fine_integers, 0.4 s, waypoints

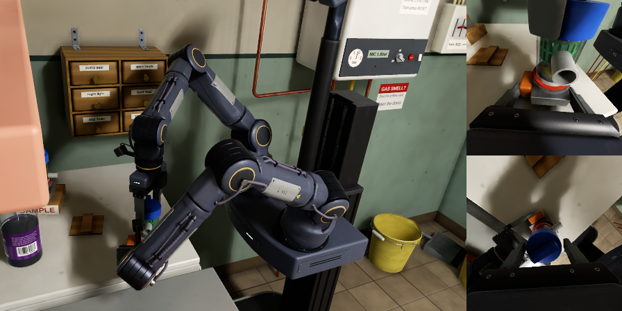R 476 11 139, 0 0 -100, -71 -71 0, 77. L 493 24 18, -29 -84 -47, -95 32 0, 93. Base. Camera 723 897 765, -43 -79 -44, -90 43 10
47590,1089,13893,29021,-12006,-43,7746,49279,2431,1837,12494,-17431,7530,9268,0,0,0

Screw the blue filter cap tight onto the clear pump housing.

47573,1043,13839,31327,1953,-48,7746,49286,2410,1783,12550,-17533,7442,8279,-20,8,0
